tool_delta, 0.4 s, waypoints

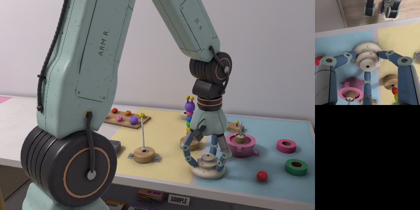R 115 441 706, 0 100 1, -57 0 82, 63, tips 0 -39 146, 34 20 146, -34 20 146. Base. Camera 475, -1 37 93, 100 4 0

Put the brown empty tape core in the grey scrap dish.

R500500494500500500504t500498500i502501500m498501500
